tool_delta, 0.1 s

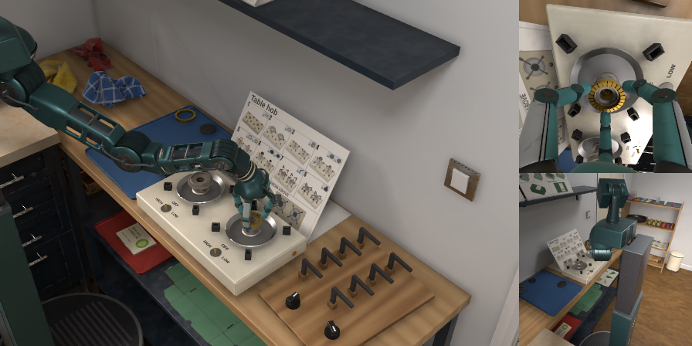R -22 1220 1316, 0 100 0, -96 0 -27, 57, tips 0 -34 152, 33 19 152, -33 19 153. Base. Camera 1343, 0 63 78, 100 0 0

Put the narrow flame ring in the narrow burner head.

R497501494500500500512t500491500i507504500m493504500 B500500500
